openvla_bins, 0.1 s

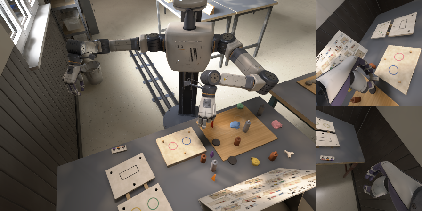R -413 -76 965, 8 70 71, -39 68 -62, 18, tips 15 30 124, 24 63 125, 7 64 125, -10 41 66, -22 39 60. L 215 83 899, 8 70 71, 22 -71 67, 23, tips 15 -27 124, 24 -65 125, 6 -66 125, -10 -43 56, -22 -42 51. Base. Camera 878, -8 -70 -71

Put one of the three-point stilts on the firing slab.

128 128 128 128 128 128 48 128 128 128 128 128 128 128 128 128 128 128 128 128 128 128 128 128 128 128 128 128 22 128 128 128 128 128 128 128 128 128 128 128 128 128 128 128 128 128 126
